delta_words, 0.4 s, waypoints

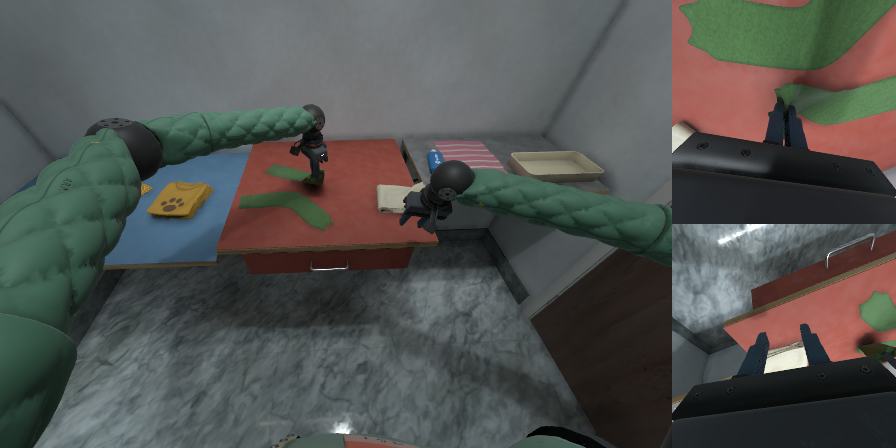R 220 535 529, -16 94 31, -98 -18 1, 45. L -79 561 814, 0 100 1, -58 -1 81, 5. Base. Head -3 45. Camera 811, 0 71 70, 100 0 0

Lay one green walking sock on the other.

R right 0 L left 9 down 9 near 113 tipnear 1 ccw 5 open 1 B500500500
